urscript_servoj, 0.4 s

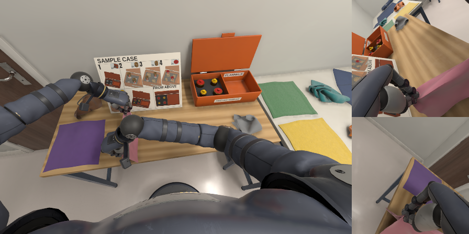R joints 39 0 -74 99 41 -71 -3, 322 199 963, 1 1 -100, 6 100 1, 0, tips 13 38 125, 23 45 124, 6 49 126, -10 43 56, -22 42 51. L joints 65 46 -81 81 109 -61 -70, 529 184 962, 0 0 -100, 6 100 0, 0, tips 13 -41 124, 24 -45 124, 6 -48 125, -10 -43 56, -22 -42 51. Torso joints 828. Base. Head -8 58. Camera 118 -9 1525, 52 -7 -85, -14 -99 0
servoj([0.6843, -0.0063, -1.2847, 1.7357, 0.7208, -1.2309, -0.0603]) # right
rq_move(255) # right
set_thumb([0.013, 0.038, 0.125]) # right
set_index([0.023, 0.045, 0.124]) # right
set_middle([0.006, 0.049, 0.126]) # right
set_ring([-0.010, 0.043, 0.056]) # right
set_little([-0.022, 0.042, 0.051]) # right
servoj([1.1330, 0.7974, -1.4207, 1.4179, 1.9049, -1.0667, -1.2277]) # left
rq_move(255) # left
set_thumb([0.013, -0.041, 0.124]) # left
set_index([0.024, -0.045, 0.124]) # left
set_middle([0.006, -0.048, 0.125]) # left
set_ring([-0.010, -0.043, 0.056]) # left
set_little([-0.022, -0.042, 0.051]) # left
set_torso([0.828])
set_base([0.000, 0.000, 0.0000])
set_head([-0.1385, 1.0132])

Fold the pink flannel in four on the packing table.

servoj([0.7069, -0.0099, -1.2883, 1.8613, 0.7509, -1.3323, -0.0220]) # right
rq_move(254) # right
set_thumb([0.021, 0.082, 0.099]) # right
set_index([0.016, 0.028, 0.114]) # right
set_middle([0.003, 0.027, 0.111]) # right
set_ring([-0.010, 0.044, 0.056]) # right
set_little([-0.021, 0.042, 0.051]) # right
servoj([1.1548, 0.9209, -1.4104, 1.6242, 1.8735, -1.0350, -1.0684]) # left
set_thumb([0.021, -0.082, 0.099]) # left
set_index([0.016, -0.027, 0.114]) # left
set_middle([0.004, -0.028, 0.112]) # left
set_ring([-0.011, -0.043, 0.056]) # left
set_base([0.000, 0.000, 0.0001])
